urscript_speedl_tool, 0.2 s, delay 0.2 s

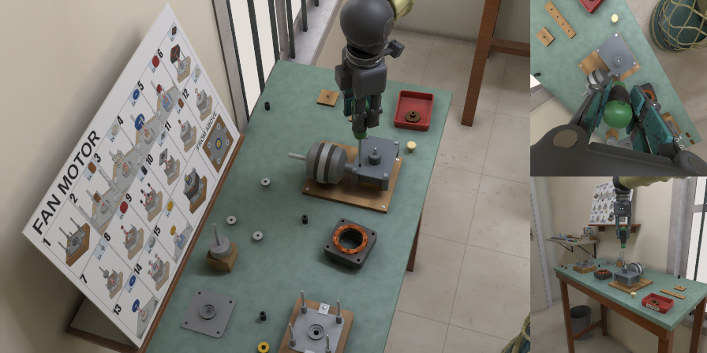R 85 1022 884, -2 100 0, 30 0 -95, 31. Camera 1278, -8 80 59, 100 9 0

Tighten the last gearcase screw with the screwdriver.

speedl(in_tool([0.020, 0.037, 0.000, -0.05, 0.00, -1.92]), a=5)
rq_move(209)
